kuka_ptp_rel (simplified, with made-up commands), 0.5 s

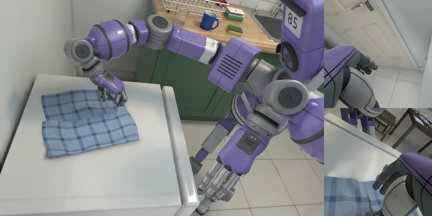R joints -40 114 64 58 131 -110 -127, 443 -459 908, -1 2 -100, -52 86 2, 38, tips 15 20 124, 23 74 125, 6 73 125, -10 40 66. L joints 143 17 -80 97 -106 96 -102, 531 -34 1069, 0 0 -100, -100 0 0, 96, tips 15 12 123, 21 -106 124, 4 -106 125, -13 -107 122. Torso joints 322. Camera 872 -67 1510, -64 -29 -71, -59 77 23

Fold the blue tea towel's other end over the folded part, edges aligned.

R: PTP_REL {A1 4.39, A2 -9.68, A3 -0.32, A4 4.47, A5 0.76, A6 4.80, A7 13.74}
R: GRIP(37.2)
R: SET_thumb({thumb_x 0.0, thumb_y 2.7, thumb_z 0.0})
R: SET_index({index_x 0.0, index_y -0.3, index_z 0.0})
R: SET_middle({middle_x -0.1, middle_y 0.3, middle_z -0.2})
R: SET_ring({ring_x 0.0, ring_y 1.0, ring_z -0.1})
L: PTP_REL {A1 -0.02, A2 -0.01, A3 -0.01, A4 -0.05, A5 -0.01, A6 -0.03, A7 -0.04}
